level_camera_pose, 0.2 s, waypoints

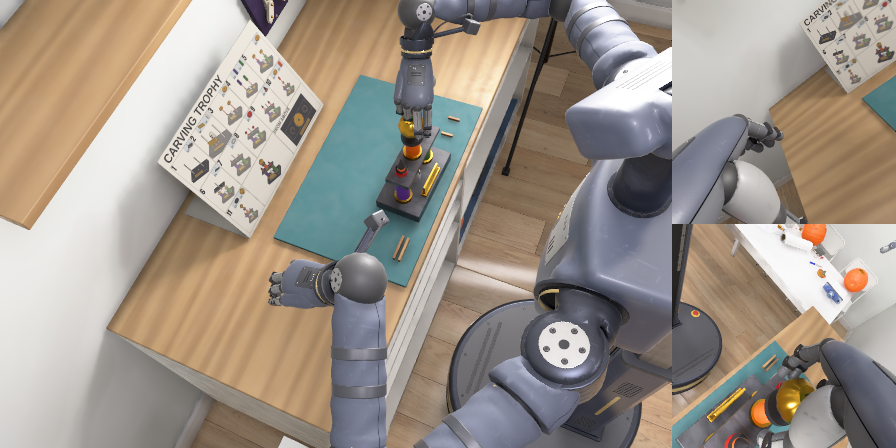R 41 1062 779, 1 100 1, -12 2 -99, 62, tips 16 10 124, 24 85 125, 8 89 125, -10 40 66, -21 39 60. L -160 952 360, 0 100 0, 91 0 -41, 96, tips 15 12 123, 21 -106 124, 4 -106 125, -13 -107 122, -28 -104 102. Base. Camera 2114, -12 88 45, 99 13 0
R510766445501600501488502401062t500500500i500500500m500500500r500500500l500500500 L460738340500600500591500459096t500500500i500500500m500500500r500500500l500500500 B500500500

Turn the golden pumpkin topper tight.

R503766445502600501488501401060i499499500m498495499r500499500l500500499 L460738340500600500590500457096
